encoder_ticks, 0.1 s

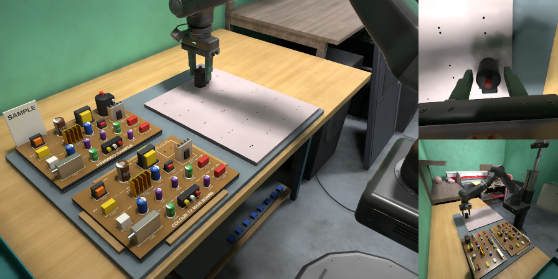R joints -2 63 50 0 67 -87, 735 -40 825, -1 0 -100, 100 -2 -1, 52. Torso joints 417. Camera 112 680 1291, 50 -62 -60, -77 -64 1
2023,2765,2618,2047,2813,1061,52,417

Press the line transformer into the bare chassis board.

2023,2762,2624,2047,2805,1061,12,417
